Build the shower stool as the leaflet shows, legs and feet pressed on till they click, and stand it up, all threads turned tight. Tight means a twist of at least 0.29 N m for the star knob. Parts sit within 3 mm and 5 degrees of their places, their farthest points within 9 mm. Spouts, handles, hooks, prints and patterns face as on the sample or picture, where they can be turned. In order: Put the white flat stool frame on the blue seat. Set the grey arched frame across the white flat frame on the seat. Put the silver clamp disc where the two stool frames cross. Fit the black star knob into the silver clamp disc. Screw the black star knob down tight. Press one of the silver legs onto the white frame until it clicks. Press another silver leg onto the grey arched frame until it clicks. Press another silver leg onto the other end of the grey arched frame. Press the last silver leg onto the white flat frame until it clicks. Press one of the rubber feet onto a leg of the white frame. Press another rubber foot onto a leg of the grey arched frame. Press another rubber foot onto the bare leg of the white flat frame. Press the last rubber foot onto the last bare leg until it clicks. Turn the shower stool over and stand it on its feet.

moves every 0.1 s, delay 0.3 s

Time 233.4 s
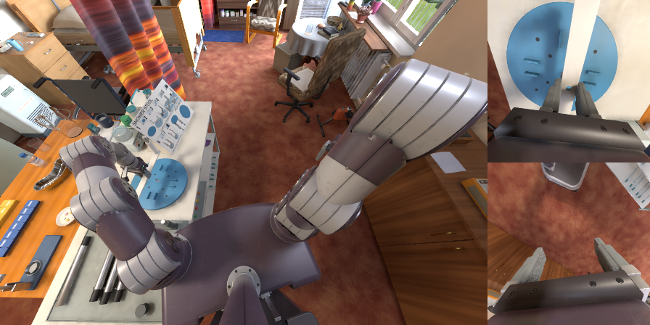C560 R582637325500600499426501567094e547534285 L371704344500600500401500512030e400594307

L501508500
L500503499
hold
hold
hold
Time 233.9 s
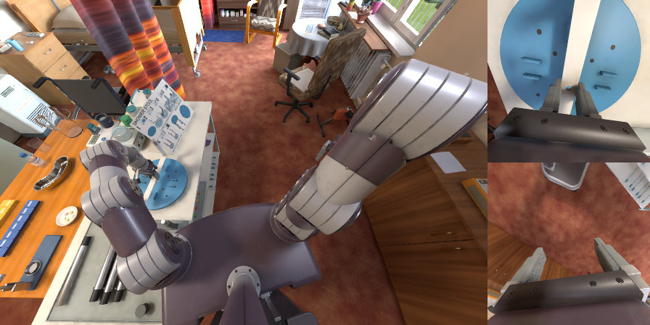C560 R582636325500600499426501567094e547534286 L374712345500600500401500513030e401601309

hold
hold
L500498498
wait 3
L500499499
L500501498
L499504498
L499506498
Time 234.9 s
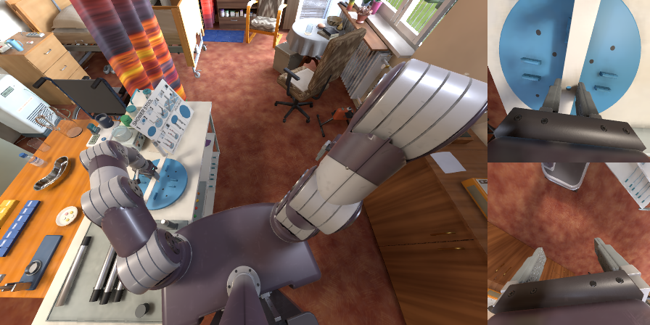C560 R582637325500600499426501567094e547534286 L374712345500600500401500513030e400601309

L499507498
L500507498
L501507498
L501505499
L501502499
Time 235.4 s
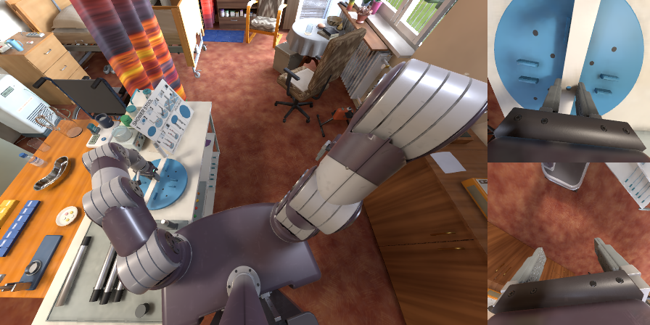C560 R582637325500600499426501567094e547534286 L373716344500600500401500513030e400605309

L500500499
hold
hold
hold
L501500499
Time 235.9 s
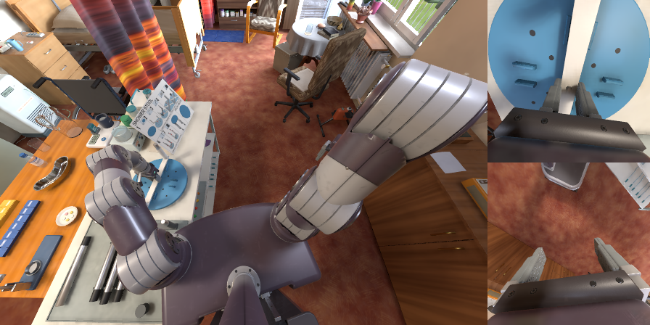C560 R582637325500600499426501567094e547534286 L373719344500600500401500513030e399607309

L501503499
L501508499
L500511499
L500510499
L501508499
hold
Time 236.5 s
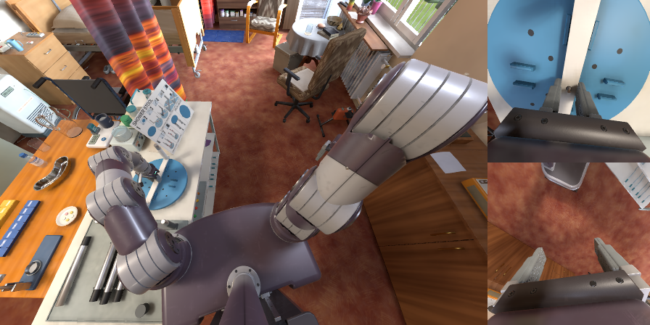C560 R582637325500600499426501567094e547534286 L373722344500600500401500513030e399611310

L500500499
hold
hold
hold
L501499500500500500520
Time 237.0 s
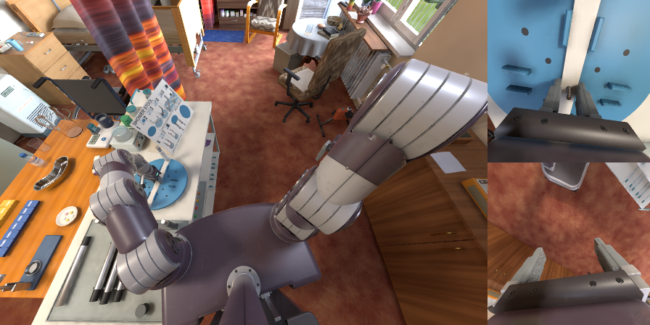C560 R582637325500600499426501567094e547534286 L373725344500600500401500513030e399613310

hold
hold
L500499499
hold
hold
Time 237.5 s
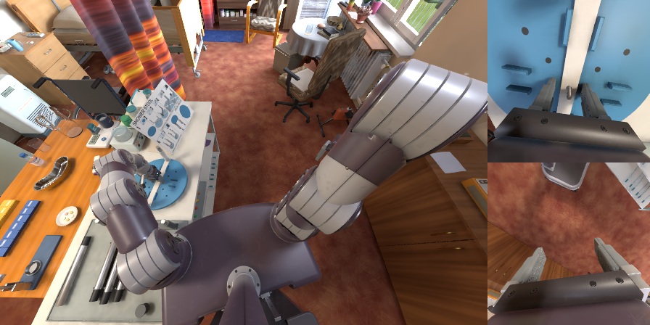C560 R582637325500600499426501567094e547534286 L373725345500600500401500513050e399613310

L500495499
L500489498
L502481495500498500500
L506473489500495500500
L510468481500491500495
L515465472500487500500
